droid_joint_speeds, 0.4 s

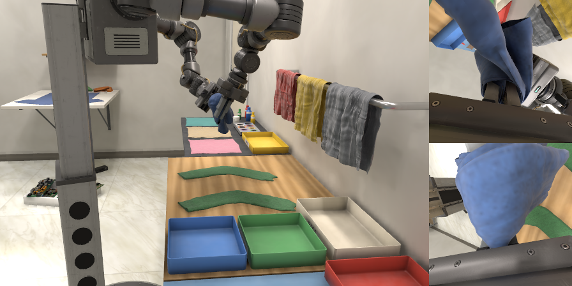R joints 82 17 -102 104 -70 14 88, 373 -68 280, -41 17 -90, 91 3 -41, 8. L joints 78 23 -146 108 41 10 -172, 387 -25 307, -4 -98 -18, 59 -17 79, 8. Torso joints 944. Base. Camera -136 -1211 537, 38 88 -28, 92 -39 1

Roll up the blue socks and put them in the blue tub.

[-0.01, 0.06, -0.01, 0.04, 0.00, -0.01, -0.03, 0.95, 0.00, 0.00, 0.00, 0.00, 0.00, 0.00, 0.00, 0.92, 0.000, 0.000, 0.000, 0.000]
